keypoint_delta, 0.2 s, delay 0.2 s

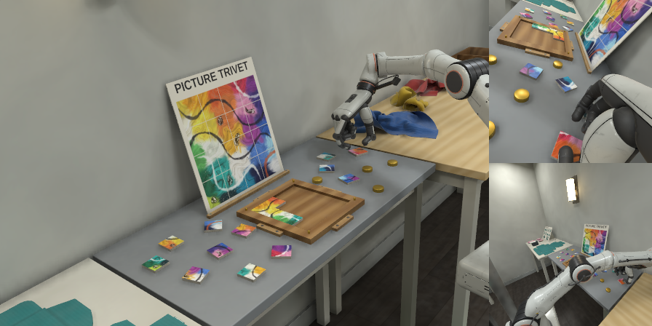R 320 682 1638, 7 97 -23, -91 -3 -41, 29, tips 23 32 156, 23 102 157, 9 62 105, -14 57 94, -30 55 85. Base. Camera 1528, -3 40 92, 100 8 0

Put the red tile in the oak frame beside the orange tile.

R505512508511497503504500497t500500500i500500500m500500500r500500499l501500500 B500500500
